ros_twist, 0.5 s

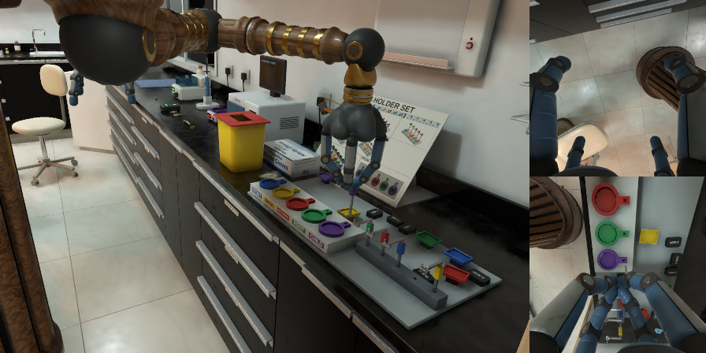R 464 -522 167, 0 -1 -100, 20 -98 1, 5, tips 0 -12 178, 12 -1 177, -1 13 178, -13 2 178. L 508 266 263, 0 0 -100, 0 -100 0, 195, tips 0 110 179, 110 0 179, 0 -110 179, -110 0 179. Base. Camera -336 -696 506, 83 40 -39, 45 -89 4

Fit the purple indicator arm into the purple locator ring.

right_twist: {linear: {x: 0.003, y: 0.009, z: -0.019}, angular: {x: 0.02, y: 0.01, z: -0.01}}
right_gripper: {position: 0.000}
right_thumb: {thumb_x: 0.000, thumb_y: 0.000, thumb_z: 0.000}
right_index: {index_x: 0.000, index_y: 0.000, index_z: 0.000}
right_middle: {middle_x: 0.000, middle_y: 0.000, middle_z: 0.000}
right_ring: {ring_x: 0.000, ring_y: -0.002, ring_z: -0.001}
left_twist: {linear: {x: 0.000, y: 0.000, z: 0.000}, angular: {x: 0.00, y: 0.00, z: 0.00}}
left_gripper: {position: 0.195}
left_thumb: {thumb_x: 0.000, thumb_y: 0.000, thumb_z: 0.000}
left_index: {index_x: 0.000, index_y: 0.000, index_z: 0.000}
left_middle: {middle_x: 0.000, middle_y: 0.000, middle_z: 0.000}
left_ring: {ring_x: 0.000, ring_y: 0.000, ring_z: 0.000}
cmd_vel: {linear: {x: 0.000, y: 0.000}, angular: {z: 0.000}}
